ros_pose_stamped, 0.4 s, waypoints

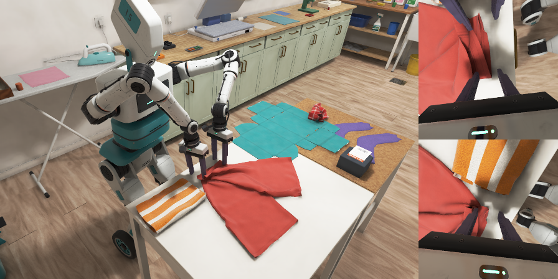R 415 -24 173, 15 5 -99, -99 -6 -15, 59. L 443 117 176, 13 -10 -99, -98 17 -15, 54. Base. Camera 1011 -835 1099, -45 67 -59, 82 57 3
right_pose: {position: {x: 0.4151, y: -0.0242, z: 0.1727}, orientation: {x: -0.725, y: 0.684, z: -0.038, w: 0.071}}
right_gripper: {position: 0.0587}
left_pose: {position: {x: 0.4431, y: 0.1172, z: 0.1762}, orientation: {x: -0.641, y: 0.763, z: -0.080, w: 0.019}}
left_gripper: {position: 0.0545}
base: {forward: 0.0000, left: 0.0000, turn_left: 0.000}

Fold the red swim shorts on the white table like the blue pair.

right_pose: {position: {x: 0.4217, y: -0.0260, z: 0.1727}, orientation: {x: -0.725, y: 0.684, z: -0.042, w: 0.069}}
left_pose: {position: {x: 0.4428, y: 0.1165, z: 0.1743}, orientation: {x: -0.641, y: 0.763, z: -0.080, w: 0.018}}
